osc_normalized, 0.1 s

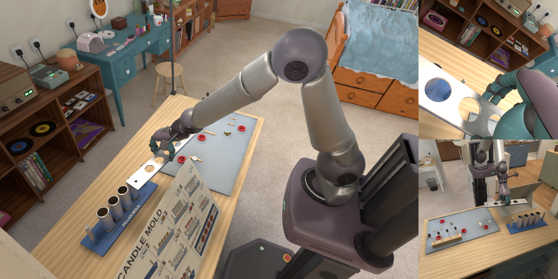R 594 16 221, -1 0 -100, 98 -21 -1, 50, tips 15 14 124, 23 79 125, 7 79 125, -11 43 55, -22 42 51. Base. Camera 279 539 891, 20 -69 -70, -93 -35 8

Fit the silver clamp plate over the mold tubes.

[0.081, 0.132, -0.023, -0.002, -0.001, 0.024, 0.26, 0.000, 0.000, 0.000, 0.000, 0.000, 0.000, 0.000, 0.000, 0.000, 0.000, 0.000, 0.000, 0.000, 0.000, 0.000, 0.000, 0.000, 0.000]
